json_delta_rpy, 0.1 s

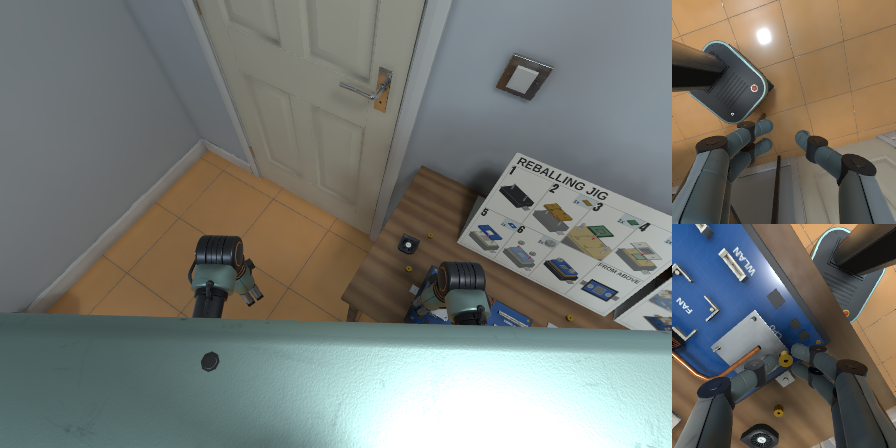R 285 -234 49, 0 0 -100, -42 91 0, 15, tips 0 -17 145, 12 16 146, -12 16 147. L 306 231 82, -3 3 -100, 77 64 -1, 24, tips 0 21 145, 12 -20 147, -12 -20 146. Base. Camera 113 2 872, 44 1 -90, 3 -100 0

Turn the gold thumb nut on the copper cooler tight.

{"right": {"position": {"x": 0.3, "y": 0.5, "z": -0.8}, "rotation": {"roll": 0.0, "pitch": 0.0, "yaw": 12.2}}}
